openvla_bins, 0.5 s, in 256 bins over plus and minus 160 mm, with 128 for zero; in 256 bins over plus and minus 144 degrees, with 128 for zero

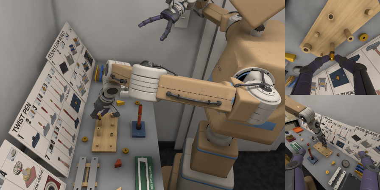R 40 -281 1005, -74 65 -18, -62 -55 56, 126, tips 0 -74 146, 0 74 147. L -188 90 1004, -33 56 76, -69 41 -60, 10, tips 0 13 146, 0 -14 147. Base. Camera 784, 7 -78 -62

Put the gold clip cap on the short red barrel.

128 128 128 128 128 128 255 128 128 128 128 128 128 175 81 88 128 128 128 0 128 128 128 128 128 128 128 128 128
